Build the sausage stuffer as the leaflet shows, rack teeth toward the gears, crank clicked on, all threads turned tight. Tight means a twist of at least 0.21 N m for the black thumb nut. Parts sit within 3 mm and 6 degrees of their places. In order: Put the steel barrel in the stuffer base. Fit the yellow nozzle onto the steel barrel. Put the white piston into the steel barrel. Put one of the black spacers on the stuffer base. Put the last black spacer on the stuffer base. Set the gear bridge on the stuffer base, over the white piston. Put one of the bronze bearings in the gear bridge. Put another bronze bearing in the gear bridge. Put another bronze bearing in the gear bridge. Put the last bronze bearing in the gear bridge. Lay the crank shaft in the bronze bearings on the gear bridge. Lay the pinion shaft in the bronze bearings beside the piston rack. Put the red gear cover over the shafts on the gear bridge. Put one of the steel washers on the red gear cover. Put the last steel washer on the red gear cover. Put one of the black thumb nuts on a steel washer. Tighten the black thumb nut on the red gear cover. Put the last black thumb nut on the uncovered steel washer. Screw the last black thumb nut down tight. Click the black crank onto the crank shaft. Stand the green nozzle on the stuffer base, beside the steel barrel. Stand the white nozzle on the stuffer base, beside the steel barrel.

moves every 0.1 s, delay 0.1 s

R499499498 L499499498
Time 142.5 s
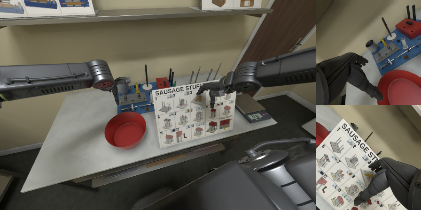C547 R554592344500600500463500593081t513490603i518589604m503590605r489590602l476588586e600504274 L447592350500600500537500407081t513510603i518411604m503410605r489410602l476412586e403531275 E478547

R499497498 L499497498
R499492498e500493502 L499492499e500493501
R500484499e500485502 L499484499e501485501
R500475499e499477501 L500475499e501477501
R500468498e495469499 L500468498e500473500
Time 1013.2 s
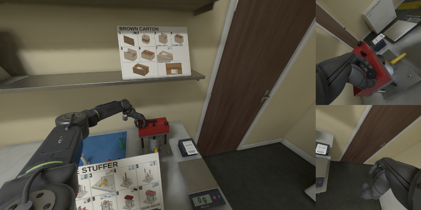C532 R611570291500600500550500587017t514519590i514560591m505537563r491534555l482533550e619540198 L467634397497600499406497467026t513480604i521442605m505441605r492465547l482465543e419572327 E530531

L501498497501441498500t500508500i499490500m500492500l500501503e480481489
L502498497502443498500i499490500m500494500r500501505
L503498498502443498500t501504500i500495500r500501503l501502504
L503497499502439498500i500500499l500501502e506502504
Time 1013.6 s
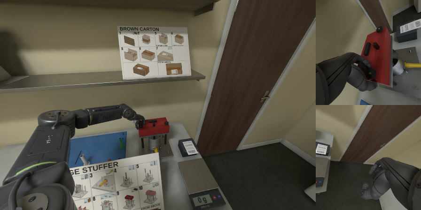C531 R612570291500600500550500587017t514519590i514560591m505537563r491534555l482533550e620540198 L467635397498600498445497416042t512487604i520432605m505434605r492466550l482466545e411566323 E530531

L502497500502433499500t500497500i500501500m500501500r500500505l500501504
L500497501503428500500t500497500m501500500
L500497501503426501500t500492499i500502500m500503499r500500503l501500502
L500498500502442501500t500497500i500503500m500503500r500500501
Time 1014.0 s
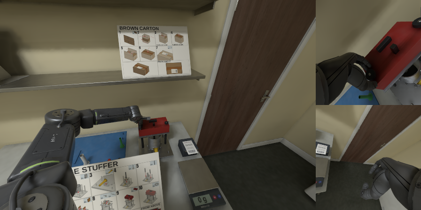C531 R612570291500600500550500587017t514519590i514560591m505537563r491534555l482533550e620540198 L468633397501600498515498401039t512485604i520433605m505434605r492466555l482467550e415567325 E530531

L500499499501465502500t500496500i500508500m500508500
Lt500497500i500510500m500509500
L499499498500496501500i500505500m500504500
L499500498500516500500t500502500i500505500m500504500
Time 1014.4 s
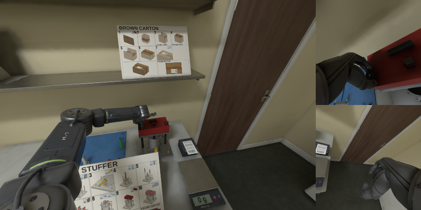C532 R611570291500600500550500587017t514519590i514560591m505537563r491534555l482533550e619540198 L468633397500600500553500415027t512482604i520442605m505442605r492467555l482467550e423569329 E530531

L499500499500539500500t501496499i499501499m500501499e476494488
L499500499500559500500t501491498i499503499m500503499r500500498l500500498
L499499498500569500500t501488498i499504499m500504499
L498499497500569499500t500488497i500504499m500505498r500500497l500500498
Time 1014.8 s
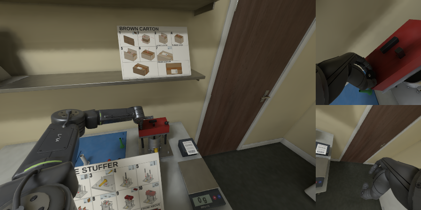C531 R611570291500600500550500587017t514519590i514560591m505537563r491534555l482533550e619540198 L468634397500600499513499401023t514479604i519444605m505443604r492467554l482467549e417568326 E530531

L498499498500565499500t498488497i500505499m500506498l500500498
L498499500501561498500t498488496i499507498m500508497r500500498
L498498501501558498500r500500498l501500498
L498498501502557498500t498487497i499508498m500510497r500500498
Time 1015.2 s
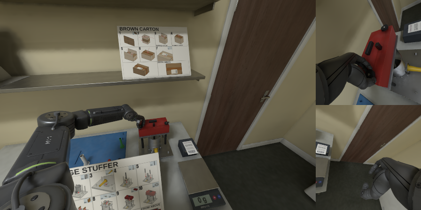C531 R612570291500600500550500587017t514519590i514560591m505537563r491534555l482533550e620540198 L468635396498600498444497417021t515477603i520444605m505443604r492467552l482467546e411567322 E530531

L498498502501560498500r500500498l500500498
L499498502501565498500t497486496r500500498
L499498501501558497500t498493498i499504499m500504499r500500499
L500498500500539496500t499500500i499500500m499500500r500500501l500500501e535508515
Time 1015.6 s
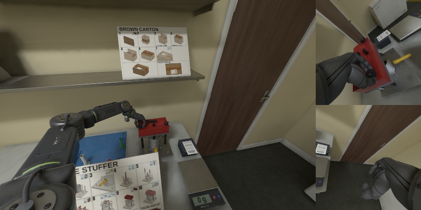C531 R611570291500600500550500587017t514519590i514560591m505537563r491534555l482533550e619540199 L467634397497600499405497470021t516477604i520444605m506444605r492467549l482467544e416571326 E530531

L500498500500507497500t499501500i500499500m500499500
L499499500500472499500t498502500i500499500m500498500
L499499499500449500500i500498500m500497500
L499498498501440500500t498502500i499498500m500497500
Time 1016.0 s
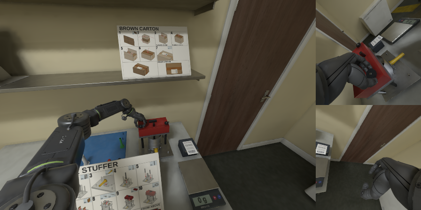C532 R611570291500600500550500587017t514519590i514560591m505537563r491534555l482533550e619540198 L467634397498600499403498474026t516480604i520441605m506442605r492467550l482467545e421572327 E530531

L500497497501440499500t498507500i499493500m500493500r500500502l500500501
L502498497502442498500t498507500i500492500r500500503e487483494
L503498498502443498500i500494500m500495500l500500501
L503498499502441498500i500498500r500499503l500500501e503498502
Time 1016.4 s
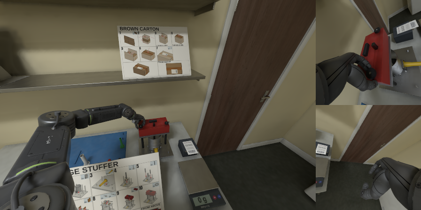C531 R612570291500600500550500587017t514519590i514560591m505537563r491534555l482533550e620540198 L467634397498600498440497420039t514486604i520434605m506435605r492467553l482467546e411567323 E530531

L502497500502436499500t499501500r500500502l500500501
L501498500502430500500t499498500i500504500m500503500r500500502l500501503
L500497501503426500500t500494500i500502500m500502500
L500498500502433501500t500499500m500501500e541506521
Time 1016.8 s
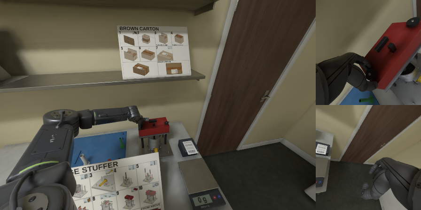C531 R612570291500600500550500587017t514519590i514560591m505537563r491534555l482533550e620540198 L468634397500600498507498400039t513486604i520435605m506435605r492467555l482467549e414567324 E530531

L500498500502455501500t500496500i500505500m500504500
Lt499496500
L499499498i500505500m500504500
L499499498500507501500t500496500i500505500m500504500
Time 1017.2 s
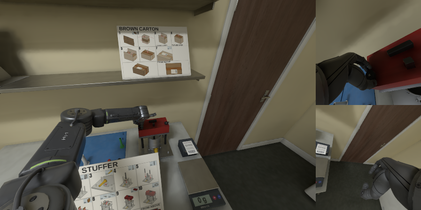C532 R611571291500600500550500587017t514519590i514560591m505537563r491534555l482533550e619540198 L468634397501600500553500415030t513482604i520439605m505439605r492467556l482468550e423569329 E530531

L498499498500530501500t500502500i500505500m500504500
L499500499499552500500m500504500
L499500498499566500500t500495499i500502499m500501499
L499499498500570499500t501486497i500504498m500503498r500500498l501499498e471492484
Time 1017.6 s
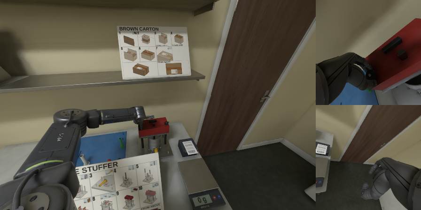C532 R611570291500600500550500587017t514519590i514560591m505537563r491534555l482533550e619540198 L468634397500600499521499402026t513482604i520444605m505443605r492467556l482468550e419568327 E530531

L499499498501567499500t502481496i499507498m500506498
L498498499501563498500t500484496i499508498r500500497
L498497501501559498500i499509498m499509498l500500498
L498498502502557498500i499510497m499510497r500500498
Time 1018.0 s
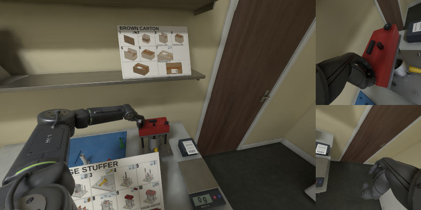C531 R612570291500600500550500587017t514519590i514560591m505537563r491534555l482533550e620540198 L468634396498600497450497414022t513477604i520443605m506442605r492467553l483467548e411565323 E530531

L499498502502558498500r500500498l500500498
L499498501501563498500m500508497r500500498l500500498
L500498501501564497500t498489497i499507498m500505498
L500497500501548496500t499497500i500502500m500501500r500500501l500500501
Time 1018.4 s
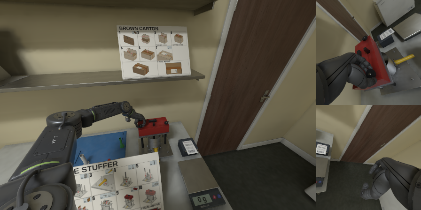C531 R611570291500600500550500587017t514519590i514560591m505537563r491534555l482533550e619540198 L467634397497600499407497462021t516478604i520444605m505444605r492467551l482467545e415569325 E530531

L501498500501521496500t499501500i500499500m500499500
L500498500500485499500t498501500m500498500e489494494
L499498499500457500500t498501500i500498500m500498500
L499498498500443500500t498502500i500498500m500497500
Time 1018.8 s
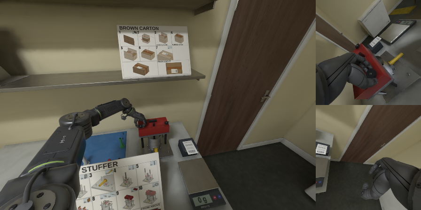C532 R611570291500600500550500587017t514519590i514560591m505537563r491534555l482533550e619540198 L468634397499600499402499480026t516480605i521442605m505442605r492467552l482467546e422573328 E530531

L500498497501440499500t498506500i499494500m500494500r500500501l500500501
L501499497501441498500t498507500i499492500m500493501r500500502
L503499497502443498500l500501502
L503498498502443498500i500497500m500497500l500501502
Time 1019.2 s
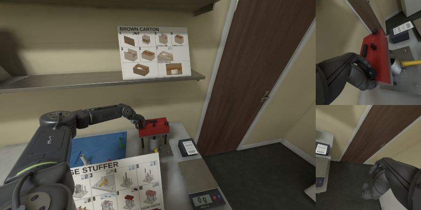C531 R612570291500600500550500587017t514519590i514560591m505537563r491534555l482533550e620540198 L467635397498600498435497424038t514486605i520434605m505436605r492467553l482467547e412567323 E530531

L502497500502438499500r499500501
L501497501502432500500t499498500i500502500m500502500r499499502l500500502
L500497501503427500500t500496500i500501500m500502500
L500498501503427501500t500491499i499504500m500504499r500499500l500499500
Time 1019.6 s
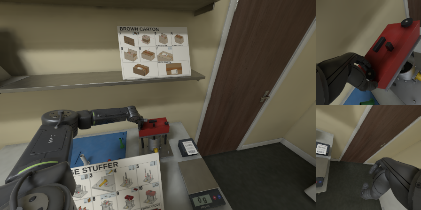C531 R612571291500600500550500587017t514519590i514560591m505537563r491534555l482533550e620540198 L468635396500600497498498400040t513486605i520434605m505435605r491466555l482468550e413567324 E530531

L500498500502445501500t500496500i500504500m500504500r501500500l501500500
Lt500496500i500509500m500505500
Lt500502500i500505500r500500501
L499500498500499501500i500505500m500505500
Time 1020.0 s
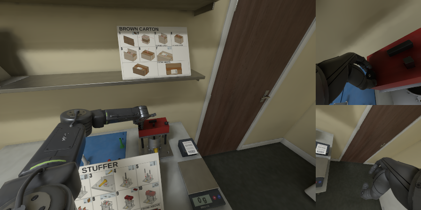C532 R611571291500600500550500587017t514519590i514560591m505537563r491534555l482533550e619540198 L468634397501600500552500415029t513481605i520440605m505440605r492466555l483468550e422569329 E530531

L499500498500521501500t500498500i500501500m500501500e488494495
L499500498500544500500t501490498i500504499m500503499r500500498l500499499
L499500498499562500500t501483496i499507498m500506498l500500498
L499499498499570500500t501482495i499508498m500507497r500500497
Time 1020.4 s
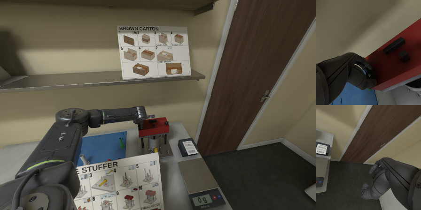C532 R611570291500600500550500587017t514519590i514560591m505537563r491534555l482533550e619540198 L468634397500600499528499404023t514479604i520444605m505443605r492466555l482467549e420568328 E530531

L498499498500569499500l500500498
L498499499501564499500i499507498m500508497r500500498l501500498
L497499500502560498500i499508498r500500498
L497498501502557498500t499486496r500500498l500500498
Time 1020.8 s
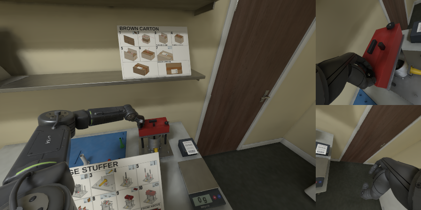C531 R612570291500600500550500587017t514519590i514560591m505537563r491534555l482533550e620540198 L468634396499600498455497411021t515477604i520445605m505443604r492466552l483467547e411567323 E530531

L498498502501557498500
L498498502501561498500r500500498l500500498
L499498502501566498500e544518522
L500498501501555497500t496485496m500507498r500500498l500499498
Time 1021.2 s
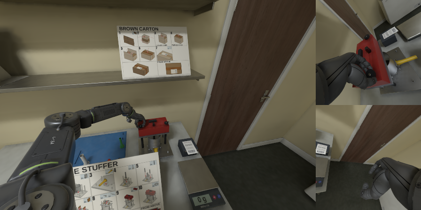C531 R611570291500600500550500587017t514519590i514560591m505537563r491534555l482533550e619540199 L467634397497600499410497456021t516477604i520444605m505443604r492466550l482467545e413570325 E530531

L500498500500535496500
L500498500500517497500
Lt494485495r499499499l500499499
hold
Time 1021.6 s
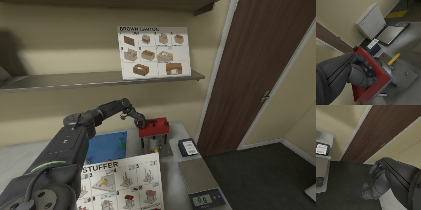C531 R612570291500600500550500587017t514519590i514560591m505537563r491534555l482533550e619540198 L468635397500600500400500494021t517477604i520444605m505443605r492466548l482466543e424574329 E530531

hold
hold
L500500499t495485495r500499499l500499500
hold
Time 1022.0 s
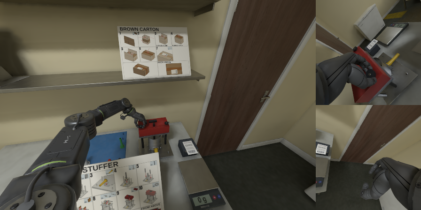C531 R612570291500600500550500587017t514519590i514560591m505537563r491534555l482533550e620540198 L468635397500600500400500495021t515477604i520444605m505443605r491465548l482465543e425574330 E530531

hold
L500499500
Lt497489497i499505499m500506498
L500499501500499500500t499496499i500502499m500502499
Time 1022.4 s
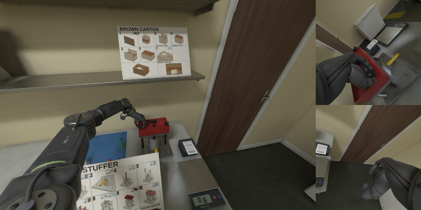C531 R612570291500600500550500587017t514519590i514560591m505537563r491534555l482533550e620540198 L468635396500600500400500495021t514477604i520445605m505443605r491464547l481465543e424574329 E530531

L501498502500495500500t500501500i500499500m500499500
L500499502500476500500t500501500i500499500m500499500
L500499502500454501500t499501500i500498500m500498500
L499499499501442500500t499501500i500498500m500497500
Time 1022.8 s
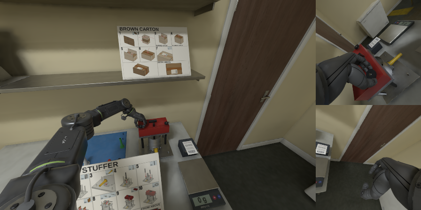C531 R612571291500600500550500587017t514519590i514560591m505537563r491534555l482533550e619540198 L468635397499600499402499482025t515480604i521443605m506442605r491464547l481465543e423573328 E530531

L500498497501440499500t499505500i499495500m500494500r500501501l500501501
L501498496502441498500t499508500i499491500m500493500r500502503l501502504
L503498497502443498500r500501505l500501503
L503498498502443498500t499504500i500496500l501501504
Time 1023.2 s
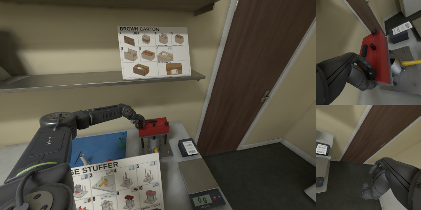C531 R612570291500600500550500587017t514519590i514560591m505537563r491534555l482533550e620540198 L467635397497600498434497425038t514486604i520435605m506435605r491466549l482466545e412569323 E530531

L502498500502438499500r500500502l500501503
L501497501502432499500t499497500i500502500m500501500r500500504l501501504
L500497501502427500500t500496500i500501500
L500497501503427501500t500491499i500504500m500503500r500500501l501500500e541505522
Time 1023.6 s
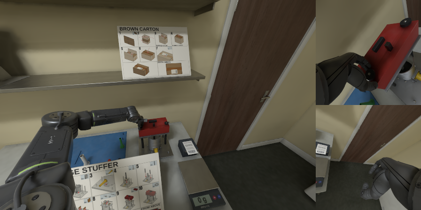C531 R612570291500600500550500587017t514519590i514560591m505537563r491534555l482533550e620540198 L468635397500600498497498400040t513487604i520434605m506434605r492466554l482467549e413568324 E530531

L500498499502443501500t500499500i500501500m499500500r500500501l500500501
L500498499502465502500i500502500m500501500
Ll500500501
hold
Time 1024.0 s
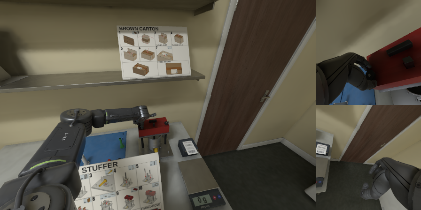C532 R611570291500600500550500587017t514519590i514560591m505537563r491534555l482533550e619540198 L468634397501600500553500415035t513484604i520436605m505436605r492466555l482467550e422569329 E530531

L498499498
hold
Lt500496500i500505500m500504500
L500500499500501500500t500495500
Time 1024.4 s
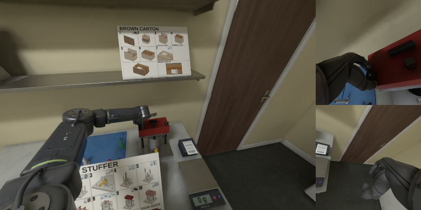C531 R611570291500600500550500587017t514519590i514560591m505537563r491534555l482533550e620540198 L468634397500600500555500417035t513485604i520437605m506436605r492466555l482467551e424569330 E530531

Li500505500m500504500
L499499499500502500500t500496500i500505500m500504500
Lt500501500i500505500m500504500
L499499499500502500500i500505500m500505500
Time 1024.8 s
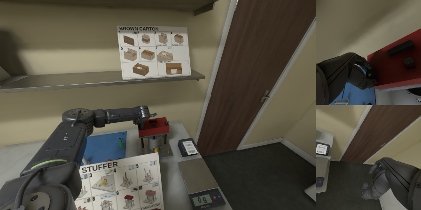C531 R611570291500600500550500587017t514519590i514560591m505537563r491534555l482533550e619540198 L468634397500600500554500416026t513481605i520443606m506441605r492466555l482467551e424569329 E530531

L499500499500506500500t500495499i500502499m500501499
L500500499500516500500t501481495i499507498m499506498r500500498l500500498
L500499498500526500500t503469489i498513495m499511495
L500499498500533500500t504466485i498516494m499514494r500500497l501500498
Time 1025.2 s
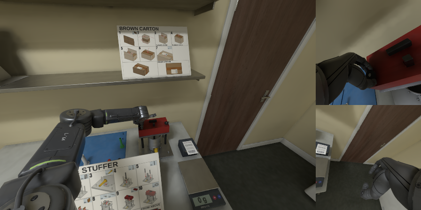C532 R611570291500600500550500587017t514519590i514560591m505537563r491534555l482533550e619540198 L468634397500600500545500411023t513480604i520445605m505443605r492466554l482467550e422569329 E530531

L499499499500535499500t503467486i498517494m500514494l501500498
L499499500500537499500i497518493r500500498
L499499500500537499500r500500498l501500498e483494490
L499499500500537500500r500500498l500500498
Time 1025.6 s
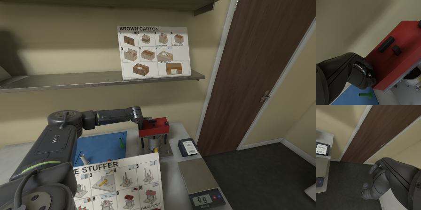C531 R612570291500600500550500587017t514519590i514560591m505537563r491534555l482533550e619540198 L468634397500600500508500400021t513478604i521445605m505444604r492466552l483467547e416568326 E530531

L499499500500537500500
L499499499500537500500r500500498l500500498
L499499499500537499500
L499499500500537499500
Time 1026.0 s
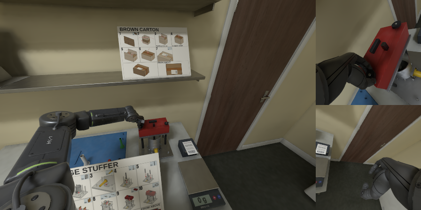C531 R612571291500600500550500587017t514519590i514560591m505537563r491534555l482533550e620540198 L468635397499600499467499406021t513478604i519445605m505444604r492466550l482467545e411568323 E530531

L499499500501537499500r500499498l500499499
L499499500501537499500
L499499500501537499500
L500499500500537499500
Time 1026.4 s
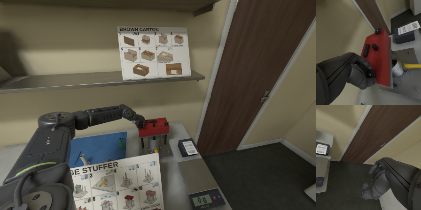C531 R611571291500600500550500587017t514519590i514560591m505537563r491534555l482533550e619540198 L468635397499600499432499427021t514478604i519444605m505445604r492466548l482466544e411568322 E530531

L500499500500537499500
L500499499500537499500t499468486m500512495r500499499l500499499
L500498499500538499500
L500499499500538499500t496468486i498519493
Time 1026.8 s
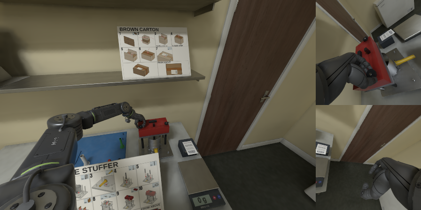C531 R611571291500600500550500587017t514519590i514560591m505537563r491534555l482533550e619540198 L468635397499600499409499460021t518478604i519444605m505445604r492465547l482466543e415571324 E530531

L500499499500534499500e534507515
L500499499500523499500t493469486r499499500
hold
Lt491470486
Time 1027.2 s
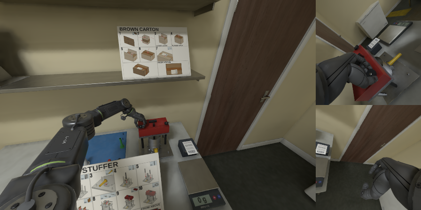C531 R611571291500600500550500587017t514519590i514560591m505537563r491534555l482533550e619540198 L468635397500600500400500492019t520477604i519444605m505445604r491464547l482465543e423574329 E530531

hold
Lt489470486
Lt490474489i499516495m500510496
Lt495489497i500507498m500504498
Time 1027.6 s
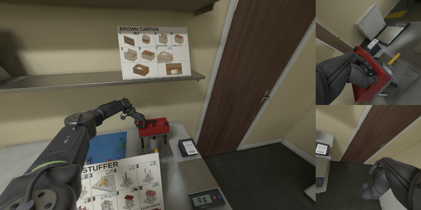C531 R611570291500600500550500587017t514519590i514560591m505537563r491534555l482533550e619540198 L468635397500600500400500494019t520476604i519444605m505445604r491464547l482465543e425574329 E530531

Lt501500500i499500500m500499500
Lt500501500i499498500
Lt499502500i499498500m500498500
Lt498502500i500498500m500498500
